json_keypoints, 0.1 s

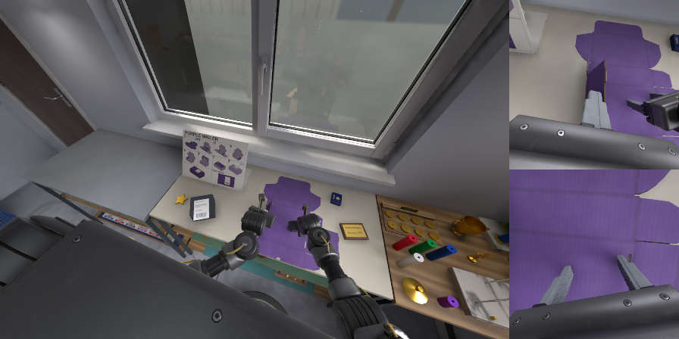R 532 -42 17, 30 12 -95, 37 -93 0, 75. L 492 120 143, 65 -2 -76, -7 -100 -4, 0. Base. Camera 120 28 864, 62 24 -74, 36 -93 0
{"right": {"points": [496.3, -55.9, 130.8, 514.6, 2.4, 17.2, 549.8, -85.8, 17.2]}, "left": {"points": [414.7, 121.5, 234.1, 491.7, 109.6, 142.3, 493.1, 129.5, 143.0]}, "base": [0.0, 0.0, 0.000]}

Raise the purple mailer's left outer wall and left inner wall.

{"right": {"points": [495.8, -57.0, 119.4, 513.2, 0.8, 5.3, 547.8, -87.7, 5.3]}, "left": {"points": [421.7, 91.2, 210.2, 495.4, 68.5, 117.7, 499.5, 88.0, 118.4]}, "base": [0.1, 0.0, -0.001]}
